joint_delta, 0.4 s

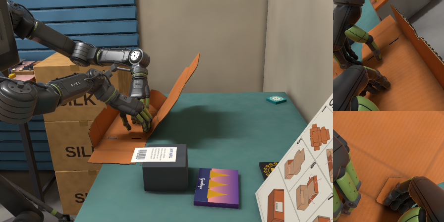R joints 60 18 -85 90 20 -68 88, 540 16 809, 10 17 -98, 99 -5 10, 48, tips 15 15 124, 21 78 126, 4 78 125, -13 79 122, -28 81 109. L joints 46 30 -46 72 83 -75 -65, 514 138 796, 1 -1 -100, -5 100 -1, 83, tips 16 3 124, 21 -92 126, 4 -96 125, -12 -96 122, -27 -96 107. Torso joints 417. Base. Camera 759 -1042 1297, -10 92 -38, 99 9 -5

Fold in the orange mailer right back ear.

R538594512646521430494501t500500500i500500500m500500500r500501500l500501500 L491497501485505507482486t499496501i500498500m500501501r500500500l500500500 B500500500
